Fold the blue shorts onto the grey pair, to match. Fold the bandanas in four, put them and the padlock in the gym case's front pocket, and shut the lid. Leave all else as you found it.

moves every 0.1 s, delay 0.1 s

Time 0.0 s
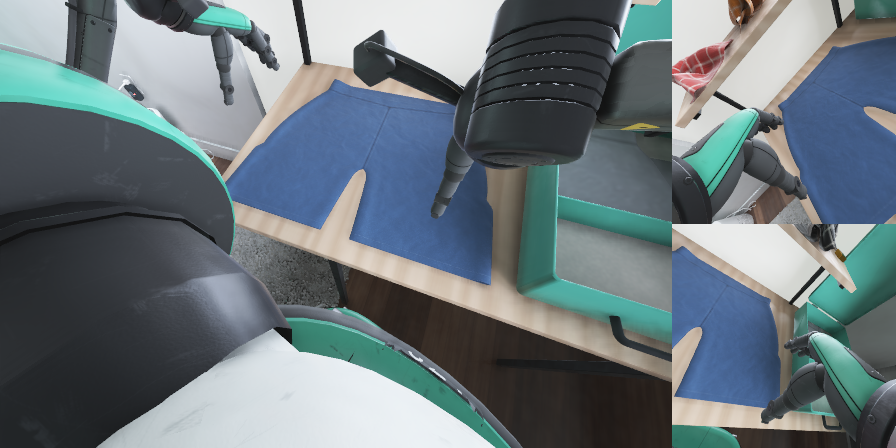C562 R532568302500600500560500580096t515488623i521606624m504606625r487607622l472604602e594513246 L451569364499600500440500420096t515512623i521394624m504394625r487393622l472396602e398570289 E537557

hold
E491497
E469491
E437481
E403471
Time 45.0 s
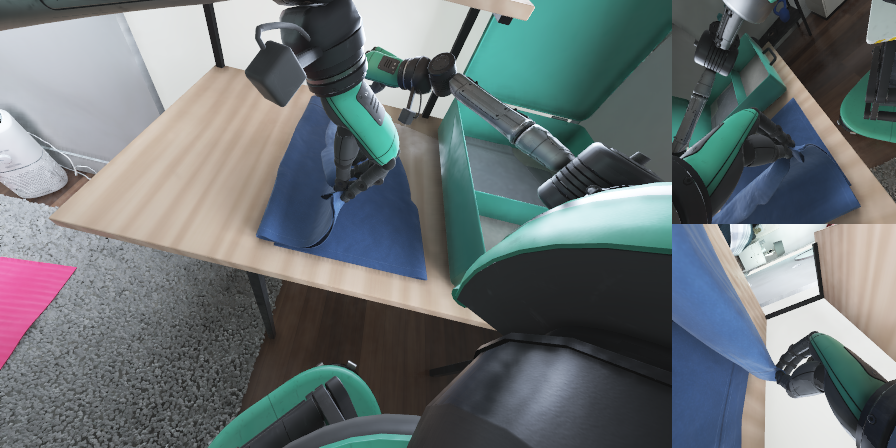C554 R525579415477575563411458518000t517544622i521559626m505558625r487552622l472555609e592549307 L510562311485598510403484520000t513457625i524447627m503445626r487452622l472451609e430517262 E466542

R503504499500500498500 L521511494505501497500
R504504499500500498500 L521511494505501497500
R504505499500500498500 L521511495505501498500
R504505499499500498500 L520512495504500498500
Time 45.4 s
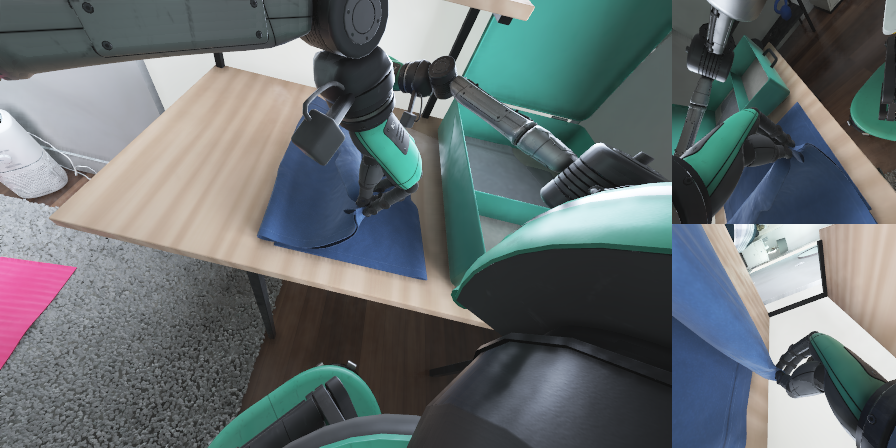C554 R526581415480575562410461518000t517544622i521559626m505558625r487552622l472555609e593549307 L519567309489598517403485520000t513457625i524447627m503445626r487452622l472451609e432519263 E466542

R503506499499500497500 L519514495504500497500
R504506499499500496500 L517516495504501497500
R503507499499500496500 L515518495503501497500
R504507499499500496500 L515518495503500497500
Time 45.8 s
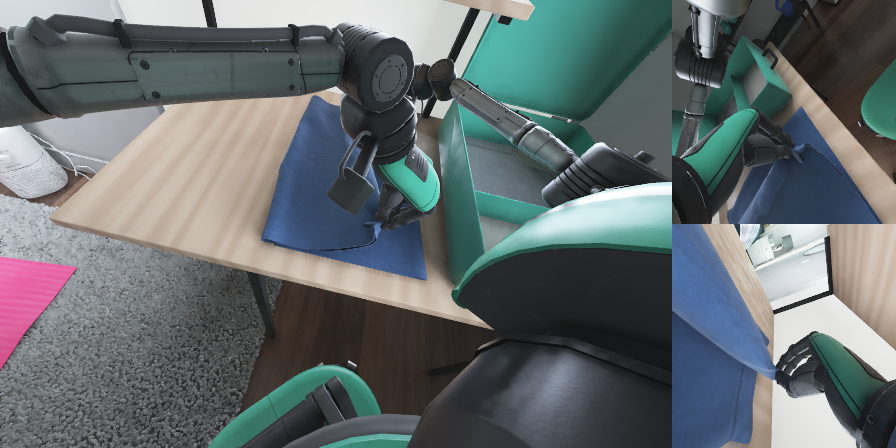C554 R528584415483577561408465519000t517544622i521559626m505558625r487552622l472555609e593549307 L527573308492597523403487520000t513457625i524447627m503445626r487452622l472451609e435521265 E466542

R504507499498499496500 L514518495503500497500
R504507499498499496500 L514519495503501497500e505517502
R503508499498500496500 L515519495503501497500e505524502
R504508499499500496500 L515518495503500497500e507527502
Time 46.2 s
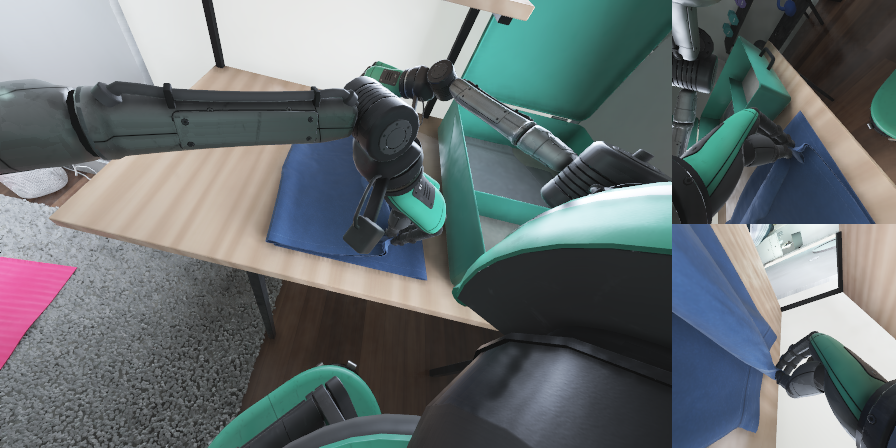C554 R530588414487579559406471519000t517544622i521559626m505558625r487552622l472555609e592549307 L533582307496596527402490520000t513457625i524447627m503445626r487452622l472451609e437526265 E466542

R504507499499500496500 L514518495502500497500e507527501
R504506499499500496500 L513516496502501497500e506525499
R503505499498500497500 L511514496502501498500e505521499
R502504500499500497500 L509510496502500498500e504516499
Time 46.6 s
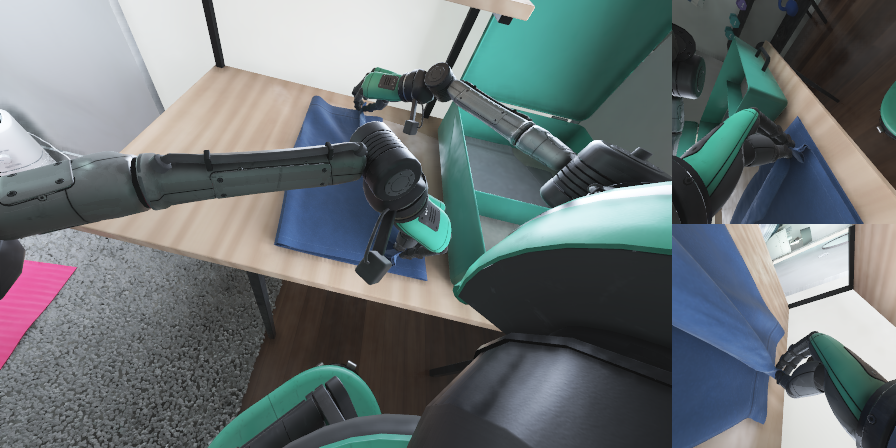C554 R532591414492581558405476520000t517544622i521558626m505558625r487552622l472555609e592548308 L539589305500596529402493520000t513457625i524447627m503445626r487452622l472451609e439537266 E466542

R501503500 L506506497e503513499
L503502499e502510498
Rt500509497i499490497m500495498 L501501499
Rt500512495i499489496
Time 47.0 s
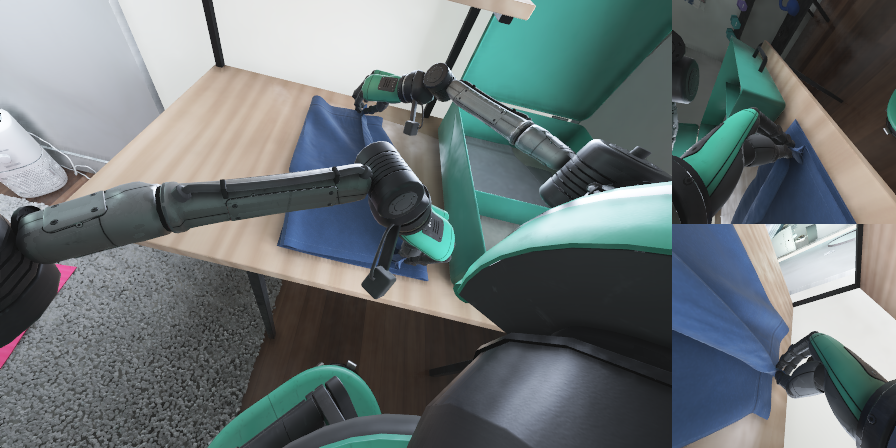C554 R532592414494582557404479520000t517544622i521558626m505558625r487552622l472555609e592548308 L541593304501595531402495520000t513457625i524447627m503445626r487452622l472451609e441543265 E466542

Rt501515494i499487495m500494497l501499500
R500500500t501518492i499485494m500493497r500499500
Rt502520490i499484493m500492496
Rt502521489i500483493
hold
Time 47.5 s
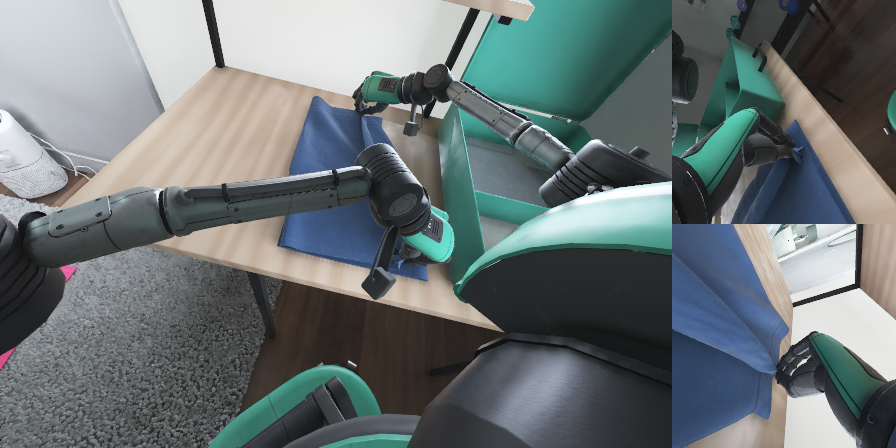C554 R532592414494582557404479520000t516544622i520558626m504557625r487551622l473554609e592548308 L541593304501595531402495520000t513457625i524447627m503445626r487452622l472451609e441544265 E466542

Rm501492496
Rt501518492i498484494m501492497
Rt499511496i498489496m500495498
Rt499506498i498491497m500496498l500499500
Rt500508497i499490497m500495498r500499500
Rt500511496i499488496
Rt500513494i500487495m500494497
Rt501516493i499486495m500493497
Rt501519492i499484494
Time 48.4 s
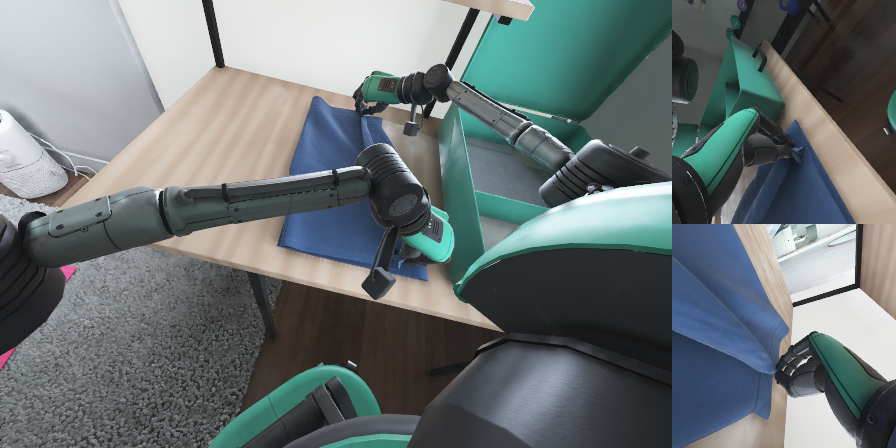C554 R532592414494582557404479520000t517543622i521558626m504557626r487550622l473553609e592548308 L541593304501595531402495520000t513457625i524447627m503445626r487452622l472451609e441544265 E466542

Rt501520491m501492497 Lt506465484i495519492
R501500500t500514494i499487495m501494497r500502500l500501500 L500499499500500499500t504474489i496514494m502509496r500499499l500498500
R502501500t499501499i499495497m501499498r500506500l499505500 L501500499t503488496i497508497m501506498r500498499l500497500
R503501500t498492501i500500499m500502499r500507500l500508500 L502500500500500498500t502507500i498495500m501499499r501493500l500491500
R503501499t498491502r500506500l500506500 L502500500t503500499i498502499m501504499r501497500l500497500
